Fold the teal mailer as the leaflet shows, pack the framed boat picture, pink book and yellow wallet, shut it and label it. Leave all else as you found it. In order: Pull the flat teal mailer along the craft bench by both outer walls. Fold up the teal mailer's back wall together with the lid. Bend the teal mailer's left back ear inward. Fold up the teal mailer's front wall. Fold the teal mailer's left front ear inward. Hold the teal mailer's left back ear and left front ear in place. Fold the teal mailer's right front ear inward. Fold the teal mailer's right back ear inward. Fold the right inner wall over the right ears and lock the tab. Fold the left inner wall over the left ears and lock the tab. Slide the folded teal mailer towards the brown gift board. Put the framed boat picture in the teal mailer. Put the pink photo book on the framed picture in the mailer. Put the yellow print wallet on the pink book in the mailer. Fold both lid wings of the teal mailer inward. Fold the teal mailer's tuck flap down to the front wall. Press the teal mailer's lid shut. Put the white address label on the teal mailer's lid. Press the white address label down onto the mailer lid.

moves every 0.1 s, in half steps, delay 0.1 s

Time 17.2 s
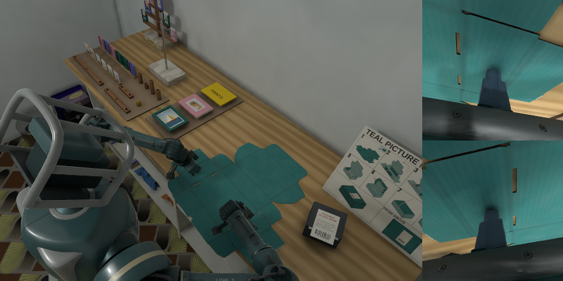C546 R534770401533590527438500578000e540692321 L484769463534590527438500578000e395717472

R464516475496494504500 L451520468
R474516481 L465520479496496504500
L480520487
hold
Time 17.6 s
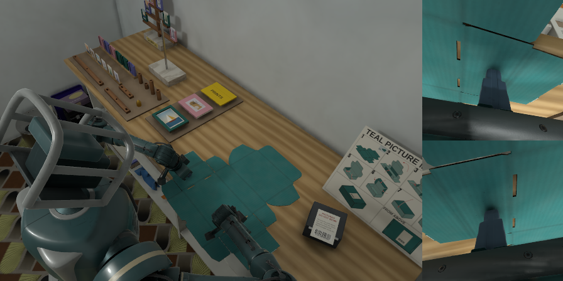C546 R528770397532590528435500576000e540692319 L477769458534590528435500576000e389718472

L490520493496500507500
hold
hold
R491516492497498503500 L485518489497498506500
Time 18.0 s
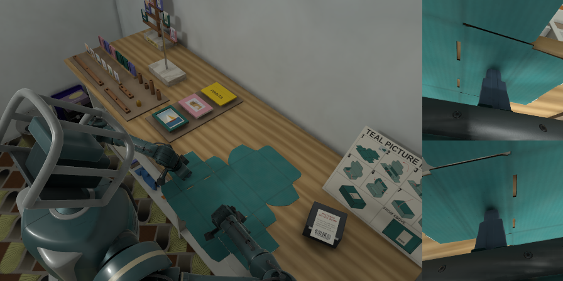C546 R528770397532591527435500576000e540692319 L476770458533590528435500576000e389718472

R487516488497496503500 L474518481497496506500
R482514484497494503500 L465518473496494504500
R481516482497492503500 L462518470496492504500
R484516485 L468518476
